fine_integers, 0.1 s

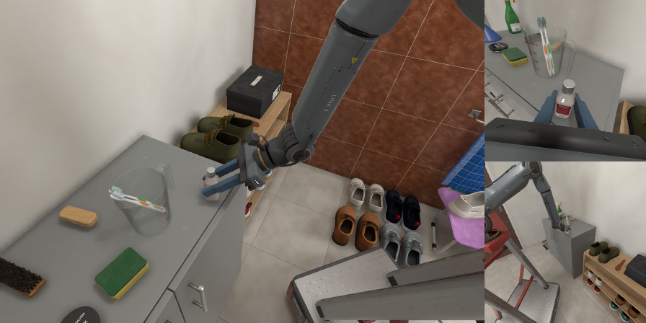R 399 588 847, 23 79 -56, 96 -27 0, 39. Camera -87 681 1427, 66 -26 -70, -33 -94 4
39876,58782,84668,-18885,-14313,-10009,3925

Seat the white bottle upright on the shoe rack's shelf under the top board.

41366,57078,85056,-18892,-14308,-10008,0
